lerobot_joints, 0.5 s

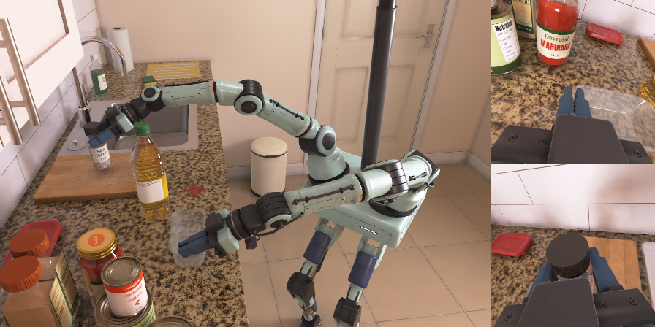R joints 11 31 -52 52 74 33 -62, 517 -638 148, 83 -37 -41, -41 -91 0, 52. L joints -10 55 33 49 -24 23 -23, 626 -132 69, 62 -65 -44, -70 -71 7, 6. Torso joints 242. Camera 1042 375 689, -67 -53 -52, -62 79 -1
{"right_j1.pos": 10.7, "right_j2.pos": 31.2, "right_j3.pos": -51.9, "right_j4.pos": 52.4, "right_j5.pos": 73.9, "right_j6.pos": 33.1, "right_j7.pos": -61.6, "right_grip.pos": 56, "left_j1.pos": -9.7, "left_j2.pos": 55.2, "left_j3.pos": 33.5, "left_j4.pos": 49.4, "left_j5.pos": -24.1, "left_j6.pos": 23.5, "left_j7.pos": -23.5, "left_grip.pos": 7, "t1.pos": 242.4}

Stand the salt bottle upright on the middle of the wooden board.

{"right_j1.pos": 12.2, "right_j2.pos": 31.8, "right_j3.pos": -48.6, "right_j4.pos": 55.0, "right_j5.pos": 77.5, "right_j6.pos": 30.1, "right_j7.pos": -67.0, "right_grip.pos": 45, "left_j1.pos": -9.7, "left_j2.pos": 55.3, "left_j3.pos": 33.5, "left_j4.pos": 49.3, "left_j5.pos": -24.1, "left_j6.pos": 23.5, "left_j7.pos": -23.4, "left_grip.pos": 0, "t1.pos": 242.4}
